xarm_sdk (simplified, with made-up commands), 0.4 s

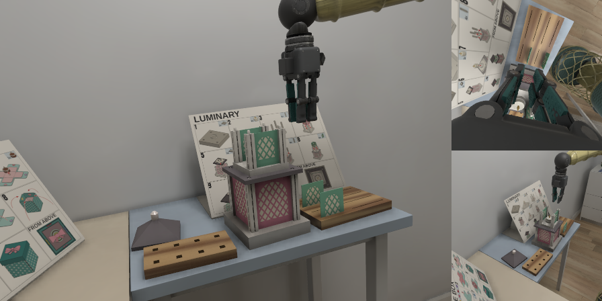R 660 -64 254, 1 1 -100, -100 0 -1, 20. Camera 30 365 335, 92 -33 -20, -36 -93 -10
arm.set_servo_cartesian([660.1, -64.2, 253.6, -179.7, 0.5, -89.8])
arm.set_gripper_position(152)

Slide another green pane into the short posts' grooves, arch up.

arm.set_servo_cartesian([657.5, -80.0, 160.8, -179.9, 0.1, -89.8])
